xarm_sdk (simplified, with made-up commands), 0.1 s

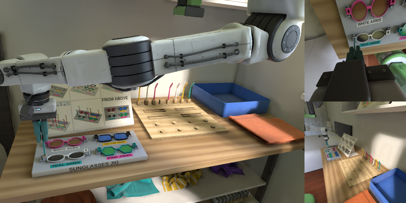R 481 597 114, 0 -1 -100, 14 -99 1, 8. Base. Camera -172 419 508, 90 -23 -37, -21 -97 9
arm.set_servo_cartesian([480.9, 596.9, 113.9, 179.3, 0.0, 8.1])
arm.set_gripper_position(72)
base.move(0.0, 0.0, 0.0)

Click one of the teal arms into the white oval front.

arm.set_servo_cartesian([481.0, 597.0, 108.5, 179.4, 0.0, 8.1])
arm.set_gripper_position(3)
